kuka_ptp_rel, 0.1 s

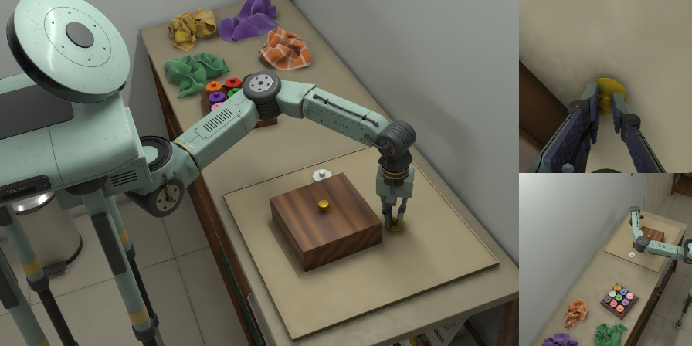R joints -26 103 93 87 -103 -88 -116, 768 -168 42, 0 0 -100, 83 -56 0, 14. Torso joints 618. Base. Camera 201 -1272 1290, 16 74 -65, 94 -31 -12

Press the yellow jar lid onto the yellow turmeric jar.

GRIP(0.3)
